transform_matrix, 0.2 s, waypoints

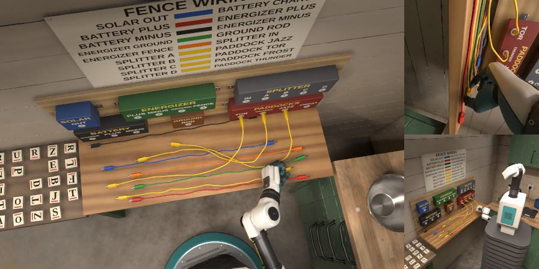R 372 -388 12, 9 -84 -53, 100 10 2, 10, tips 15 29 124, 15 64 125, 6 44 74, -10 40 66, -22 39 59. Base. Camera 265 -35 1293, 25 -10 -96, -36 -93 0
matrix: -0.036 0.995 0.092 0.372 0.527 0.097 -0.844 -0.388 -0.849 0.018 -0.528 0.012; gripper: 0.010; thumb: 0.015 0.029 0.124; index: 0.015 0.064 0.125; middle: 0.006 0.044 0.074; ring: -0.010 0.040 0.066; little: -0.022 0.039 0.059
base: 0.000 0.000 0.000

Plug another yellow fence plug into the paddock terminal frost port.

matrix: -0.097 0.976 0.196 0.370 0.504 0.218 -0.836 -0.390 -0.859 0.018 -0.512 0.015; gripper: 0.011; index: 0.015 0.065 0.125; little: -0.021 0.039 0.059
